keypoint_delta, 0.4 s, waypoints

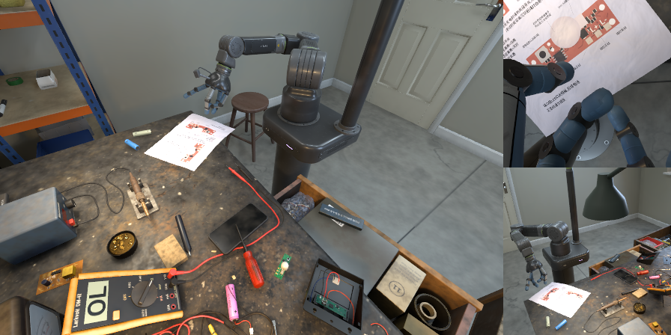R -165 483 814, -37 84 -40, 20 49 85, 53, tips 0 -27 147, 115 0 128, 0 42 147, 16 0 119. Camera 532, 1 70 71, 100 -1 0

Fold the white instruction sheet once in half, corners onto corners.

R503527508492493503497495490t500500500i500500500r500500500
